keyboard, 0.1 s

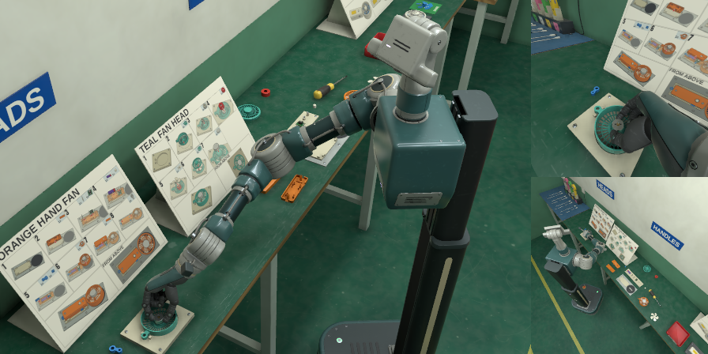R -266 1313 970, -8 87 -48, -99 0 17, 9, tips 15 31 123, 16 66 124, 7 43 71, -9 40 63, -21 39 57. Base. Camera 1337, 0 66 75, 100 0 0

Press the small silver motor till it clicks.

> z12 thumb 0 -2 0
